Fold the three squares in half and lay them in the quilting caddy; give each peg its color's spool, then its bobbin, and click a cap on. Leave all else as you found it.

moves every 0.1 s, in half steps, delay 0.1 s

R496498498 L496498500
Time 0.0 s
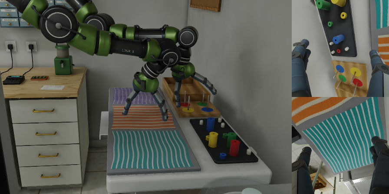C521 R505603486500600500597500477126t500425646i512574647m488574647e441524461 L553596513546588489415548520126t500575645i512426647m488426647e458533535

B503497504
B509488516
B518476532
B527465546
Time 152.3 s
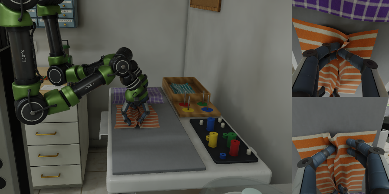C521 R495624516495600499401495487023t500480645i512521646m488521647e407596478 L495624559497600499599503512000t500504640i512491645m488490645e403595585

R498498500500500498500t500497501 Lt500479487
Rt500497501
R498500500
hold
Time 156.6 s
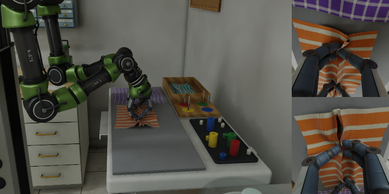C521 R499624527497600499401497488000t500494641i512512644m488510643e414595482 L496624559497600499599503512000t500504640i512491645m488490645e403595585

Rt500515492i500484494m500487495
Rt500514493i500486494m500488495
R496500500t500519489i500481491m500484492
Rt500521487i500480490m500482491
R496502500t500521487i500479490
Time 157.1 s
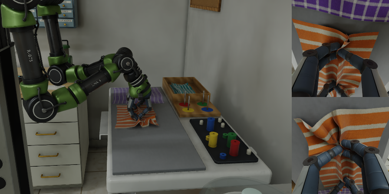C521 R499624527497600499401497487000t500496640i512510644m488508643e414595482 L496624559497600499599503512000t500504640i512491645m488490645e403595585

hold
hold
Rt500521487
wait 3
R498502498
hold
hold
R498494500 L498498502
R500488500 L500490502
R502478500m500481491 L502480502
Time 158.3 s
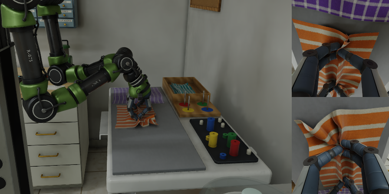C521 R498624527497600500401497487000t500496640i512509644m488507643e413595482 L496624559497600499599503512000t500504640i512491645m488490645e403595585

R506470500500500498500t500521487 L504472504
R508462502 L506462504i500522488m500521489
R510458505i500481490 L508458506500500498500
R512454505i500480490 L510454507
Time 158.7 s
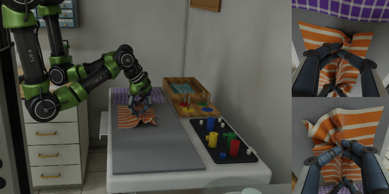C521 R499620527497600500401497488000t500497640i512508644m488507644e415595483 L496620559497600499599503512000t500502639i512492645m488492644e404595585

R514452505500502498500m500480490 L512452507
R516450505 L514448507
R516450505 L514448507
R516448507500500498500t500522486 L514446507500500498500
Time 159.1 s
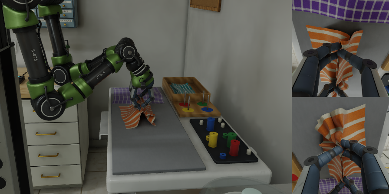C521 R502612528498600500401498488000t500497640i512507644m488507644e420595486 L498613560498600499599502512000t500502639i512492645m488492644e409594583

R516448507 L514446509
R514448505500500498500i500480489 L514446509
R514448505 L512448509502500498500
R514450505500500498500 L512450507
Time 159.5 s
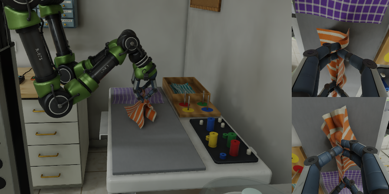C521 R505603529499600500401499488000t500497640i512508644m488507644e425593489 L501604562499600499599501512000t500502639i512492645m488492644e414593582

R512454505 L510454507
R510458503 L510458507500500498500
R508462502 L506462504
R506468500 L504468504
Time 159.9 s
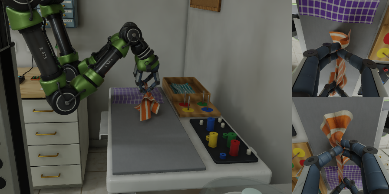C521 R507596530500600500401500488000t500497640i512508644m488507644e431592492 L503596563499600500599501512000t500502639i512492645m488492644e420592580

R504476500 L502474504
R502484500500500498500 L500482502
hold
hold
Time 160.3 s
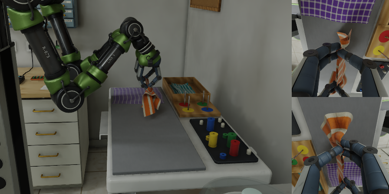C521 R508591531500600500401500488000t500497640i512508644m488507644e434591494 L504591563500600500599500512000t500502639i512492645m488492644e423591580

L498500500
hold
hold
hold
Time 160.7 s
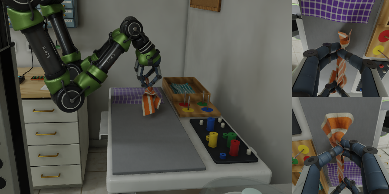C521 R508591531501600500401501488000t500497640i512508644m488507644e434591494 L504591563500600500599500512000t500502639i512492645m488492644e423591580

hold
hold
R500504498 L500504500
R504508498 L504508500
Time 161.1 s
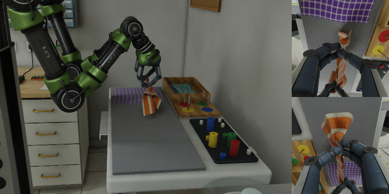C521 R508591531501600500401501488000t500497640i512508644m488507644e434591494 L504591563500600500599500512000t500502639i512492645m488492644e423591580

R508512496 L508512500
R510516497500500502500 L510516501
R512518497 L514518499
R516522497 L516520499
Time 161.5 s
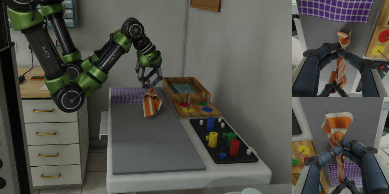C521 R509592530500600500401500488000t500497640i512508644m488507644e434591494 L506593563500600500599500512000t500502639i512492645m488492644e423591580

R518524497 L518522499
R520526495 L520524497500500502500
R522526495 L522526497
R522528495 L524528495
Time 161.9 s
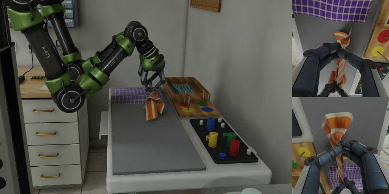C521 R513596530500600500401500488000t500497640i512508644m488507644e434591493 L509596563500600500599500512000t500502639i512492645m488492644e424590580

R524528495500500502500 L526528495
R526530493 L526528495
R528530494 L528528496
R530530492 L528530494
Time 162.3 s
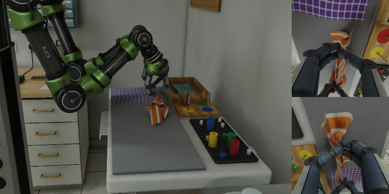C521 R517601529499600500401499488000t500497640i512508644m488507644e435590493 L513601562499600500599501512000t500502639i512492645m488492644e426590579

R530530492 L530532494
R531532490 L530532492500500502500
R527532491500500500500 L526532493
R521534491 L520532495
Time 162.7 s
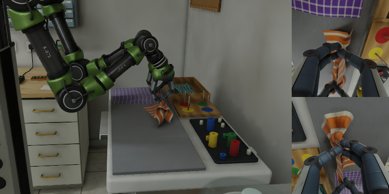C521 R522605528498600500401498488000t500497640i512508644m488507644e437590493 L519606561498600500599502512000t500502639i512492645m488492644e428589579

R510538495500500502500 L510536497
R502540496 L502540498
R500542498 L500542500
R502542500 L502542502
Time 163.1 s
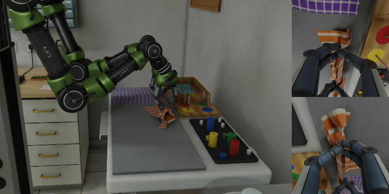C521 R525611527497600500401497488000t500497640i512508644m488507644e437590492 L522611560498600500599502512000t500502639i512492645m488492644e428589579

R506540500 L506538502
R510534501 L510534503498498502500
R514530501 L514530503
R518524501500500502500 L518524503
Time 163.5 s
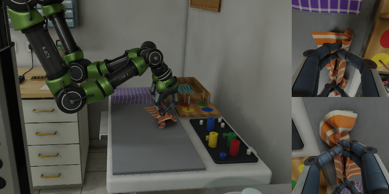C521 R526618528497600500401497488000t500497640i512508644m488507644e436590492 L523618560497600500599503512000t500502639i512492645m488492644e427589579

R518520501 L518520503500500500500
R518514501 L518514503
R514512501 L516512503
R512508501 L512508503
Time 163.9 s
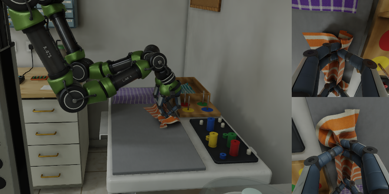C521 R530621528496600500401496488000t500497640i512508644m488507644e438589492 L526621561497600499599503513000t500502639i512492645m488492644e430588579

hold
hold
L500500500
R498502498
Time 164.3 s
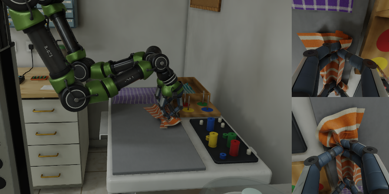C521 R531622528496600500401496488000t500497640i512508644m488507644e440589493 L528622561497600499599503513000t500502639i512492645m488492644e431588579

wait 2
Rt500519488i500482491m500482491 Lt500483490i500519490m500519491
Rt500508496i500491496m500491496 Lt500493497i500510495m500510496
Rt500492503i500504501m500504501 Lt500509504i500497500m500496501
Rt500486505i500508502m500509502 Lt500514506i500492502m500492502
Rt500484505i500510502m500510502 Lt500516506i500492502m500491502
R498500500t500488504i500507502m500507502 L498498500m500493502
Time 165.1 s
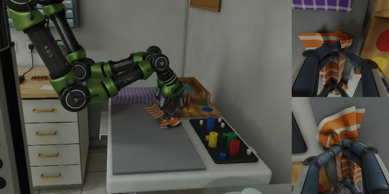C521 R531622528496600500401496488001t500492642i512510645m488510645e440589493 L528622561497600500599503513001t500508642i512490645m488490645e431588579

Rt500492502i500503501 Lt500504501i500497501m500497501
Rt500497501
R498498500t500495501i500502500m500504501 Lt500501500i500498500m500498500
Rm500505501
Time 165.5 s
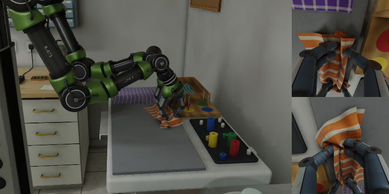C521 R531622528496600500401496488019t500481646i512517647m488516646e440589493 L528622561497600499599503512018t500518646i512484647m488483647e431588579

R498496500t500494500i500504500m500507501 L498496500t500503500i500496500m500496500
R498492500t500495500 L498492500
R498486500t500494500i500504500m500504500 L498484500t500504500i500496500m500496500
R498478500t500496500m500501500 L498476500500500502500
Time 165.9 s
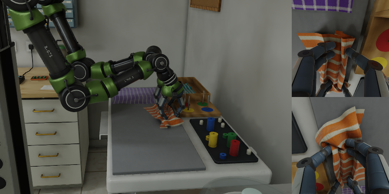C521 R531622528496600500401496488028t500476646i512520647m488521647e440589493 L528622561497600499599503512023t500520646i512481647m488480647e431588579

R498468500500500502500t500499500i500504500m500502500 L498468500t500504500i500496500m500496500
R496460500 L496460500
R492454498t500502500 L490454499500500502500
R486450493500500502500 L480450499500500504500
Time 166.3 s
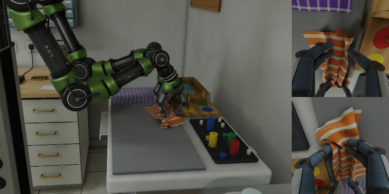C521 R531618528495600500401495488034t500473646i512523647m488524647e441588493 L528618561496600499599504512031t500524646i512477647m488477647e432587579

R477454487 L466452496
R469460480500500504500 L452460495500500504500
R461472474 L440472495
R455480472500500504500 L432480496500502504500
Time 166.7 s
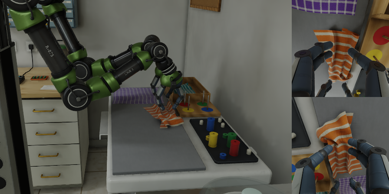C521 R528610526494600500401494488033t500474646i512524647m488524647e441588493 L523610561494600499599506512032t500525646i512476647m488476647e432587578

R455488472498500504500 L434488496500502504500
R461494476 L442494497500500504500
R471498482 L456498498500500504500
R483500489500500502500
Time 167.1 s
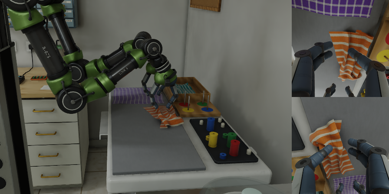C521 R521608522493600499401493488033t500474646i512524647m488524647e437590491 L513607560493600499599508512032t500525646i512476647m488476647e426590579

hold
hold
hold
R496504496 L492506500
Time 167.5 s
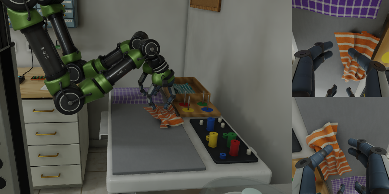C521 R520608520492600499401492488033t500474646i512524647m488524647e436591490 L510607560491600499599509512032t500525646i512476647m488476647e424590580

R493510490 L486512499
R489514479500500502500 L476516499
R486516471 L470516500
R486522465 L466522500
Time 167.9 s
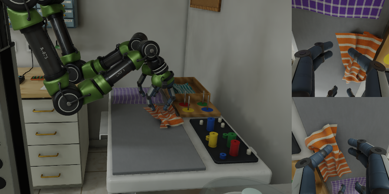C521 R519609519491600499401491488033t500474646i512524647m488524647e434591489 L508609560491600499599509512032t500525646i512476647m488476647e422591580

R484534465 L466534498
R486548469 L470548498
R487556477 L476558499
R491552487 L484552499
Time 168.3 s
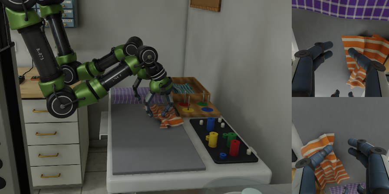C521 R517614513491600499401491488033t500474646i512524647m488524647e430593486 L503614559491600499599509512032t500525646i512476647m488476647e415593581

R496540494 L490542499
R498528498 L496526500
R500518500 L498518500
R498512500 L498512500
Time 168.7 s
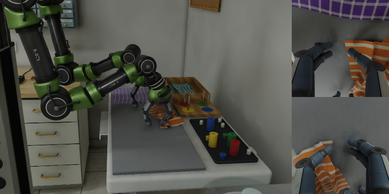C521 R516622511491600499401490488033t500474646i512524647m488524647e426594485 L501622559491600499599509512032t500525646i512476647m488476647e411594583

R496508500 L498508500
R488504497 L490504499
R476502497t500500499 L482502501
R466502494 L474500501
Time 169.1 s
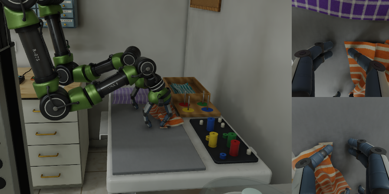C521 R516624511491600499401491488033t500474646i512524647m488524647e425594484 L501624559491600499599509512032t500525646i512476647m488476647e410594583

R458502494 L468500500
R454502492 L462500498
R450500491 L460500498
R446500491 L456500500
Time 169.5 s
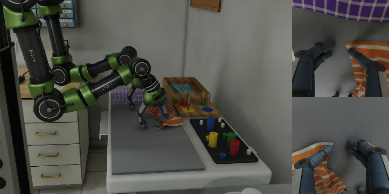C521 R510624510491600499401491488033t500474645i512524647m488524647e420595483 L497624559492600499599509512033t500526646i512476647m488476647e406595584

R444500491 L454500500
R440500491 L452500499
R440500491 L452500499
R439500489 L450500499t500500499
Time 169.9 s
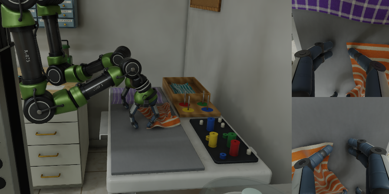C521 R502624509491600499401491488033t500474645i512524647m488524647e412595480 L489624559492600499599508512033t500526646i512476647m488476647e400595586

R439500489t500501501 L450500499
R439500489 L450500497
R439500489 L452500499
R439502489 L452500497
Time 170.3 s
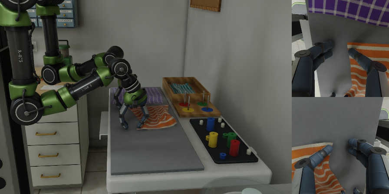C521 R492624507491600499401491488033t500474646i512524647m488524647e403595477 L481624559491600499599509512033t500526645i512476647m488476647e394596589

R441502489 L454500500t500500501
R444502491 L454498500
R446502491 L456500500
R450502491 L460500498
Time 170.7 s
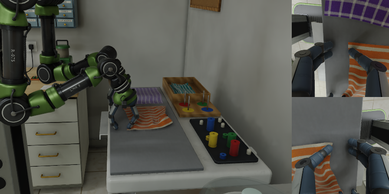C521 R482624505491600499401491488033t500474646i512524647m488524647e394594473 L474624559492600499599508512034t500527646i512476647m488476647e387595591

R452502491 L464500498t500498500
R458502494t500501499 L466500498
R464500494 L470500498
R476498497 L480498501
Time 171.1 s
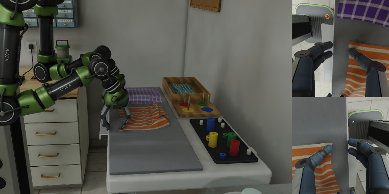C521 R475624504491600499401491488033t500474646i512524647m488524647e387593469 L468624558492600499599508512033t500526646i512476647m488476647e383595594

R488494497 L490494501
R496484500 L496484500
R498474500 L500474500
R504464500t500499501 L504464500
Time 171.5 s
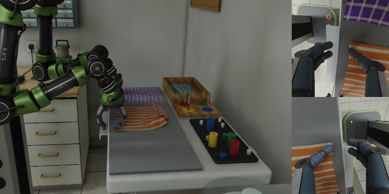C521 R472623503491600499401491488032t500475645i512524647m488524647e385592468 L465623558491600499599509512032t500525646i512476647m488476647e381594595

R506460500 L506460500t500501500
R506468500 L506468500
hold
hold
